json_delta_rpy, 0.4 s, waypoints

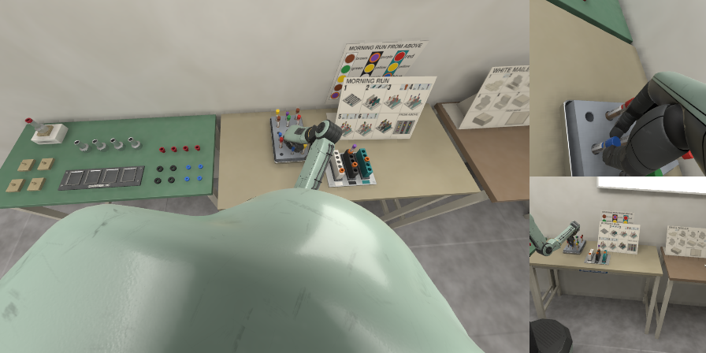R 609 131 91, 17 -3 -98, 21 98 0, 3, tips 19 40 149, 21 71 151, 8 53 88, -13 48 78. Base. Camera 85 27 853, 39 19 -90, 44 -90 0

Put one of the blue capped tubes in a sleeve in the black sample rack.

{"arm": {"position": {"x": 0.9, "y": 0.5, "z": 20.2}, "grip": 0.00, "thumb": {"thumb_x": 0.7, "thumb_y": 3.2, "thumb_z": -0.9}, "index": {"index_x": 0.0, "index_y": -2.0, "index_z": -1.0}, "middle": {"middle_x": 0.0, "middle_y": 0.0, "middle_z": -4.0}, "ring": {"ring_x": 0.0, "ring_y": 1.0, "ring_z": -3.0}}}
